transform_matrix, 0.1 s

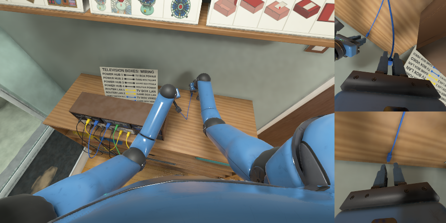R 709 -311 68, 42 0 -91, -1 100 0, 21. L 591 -128 174, 48 -20 -85, -5 96 -26, 17. Base. Camera 98 -12 833, 52 -9 -85, -17 -99 0
right matrix: -0.909 -0.005 0.418 0.709 -0.004 1.000 0.004 -0.311 -0.418 0.002 -0.909 0.068; gripper: 0.021
left matrix: -0.873 -0.052 0.485 0.591 -0.170 0.964 -0.204 -0.128 -0.457 -0.260 -0.851 0.174; gripper: 0.017
base: 0.000 0.000 0.000

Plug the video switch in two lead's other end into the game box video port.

right matrix: -0.898 0.091 0.431 0.716 0.082 0.996 -0.039 -0.313 -0.433 0.000 -0.901 0.063; gripper: 0.025
left matrix: -0.873 -0.052 0.485 0.590 -0.170 0.964 -0.204 -0.128 -0.457 -0.260 -0.851 0.174; gripper: 0.000
